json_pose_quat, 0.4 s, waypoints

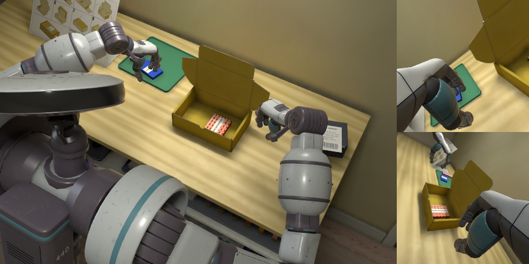R 667 -225 1009, 11 14 -98, 61 77 18, 29, tips 22 33 153, 30 83 155, 6 83 154. L 721 281 966, -1 -1 -100, -99 16 0, 52, tips 21 -22 153, 30 -94 155, 6 -94 154. Base. Camera -307 -491 2206, 55 29 -78, 50 -87 3
{"right": {"position": [0.667, -0.225, 1.009], "rotation": [0.028, 0.326, 0.941, 0.084], "gripper": 0.029, "thumb": [0.022, 0.033, 0.153], "index": [0.030, 0.083, 0.155], "middle": [0.006, 0.083, 0.154]}, "left": {"position": [0.721, 0.281, 0.966], "rotation": [0.006, 0.649, -0.761, 0.002], "gripper": 0.052, "thumb": [0.021, -0.022, 0.153], "index": [0.030, -0.094, 0.155], "middle": [0.006, -0.094, 0.154]}, "base": [0.000, 0.000, 0.000]}

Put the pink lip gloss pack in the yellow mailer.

{"right": {"position": [0.667, -0.225, 1.008], "rotation": [0.028, 0.325, 0.942, 0.083], "index": [0.029, 0.082, 0.154]}, "left": {"position": [0.747, 0.319, 0.968], "rotation": [0.003, 0.761, -0.649, 0.000], "index": [0.030, -0.093, 0.155], "middle": [0.005, -0.094, 0.155]}}
